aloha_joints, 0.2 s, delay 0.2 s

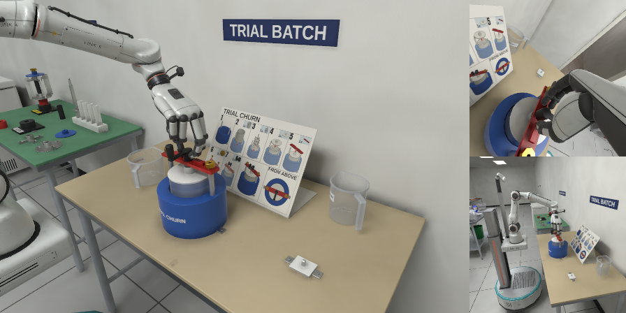R joints 11 6 107 -63 81 71, 523 -224 252, -6 0 -100, -2 -100 0, 40, tips 21 36 177, 34 97 178, 9 98 178, -14 59 82, -31 58 74. Torso joints 458. Base. Camera -45 -884 641, 69 58 -44, 63 -78 -3
[0.195, 0.098, 1.870, -1.108, 1.419, 1.239, 0.30, 0.021, 0.036, 0.177, 0.034, 0.097, 0.178, 0.009, 0.098, 0.178, -0.014, 0.059, 0.082, -0.031, 0.058, 0.074, 0.458, 0.000, 0.000, 0.000]

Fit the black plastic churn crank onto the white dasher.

[0.195, 0.098, 1.871, -1.108, 1.419, 1.239, 0.37, 0.021, 0.031, 0.177, 0.034, 0.102, 0.178, 0.009, 0.103, 0.178, -0.014, 0.058, 0.090, -0.030, 0.054, 0.082, 0.458, 0.000, 0.000, 0.000]
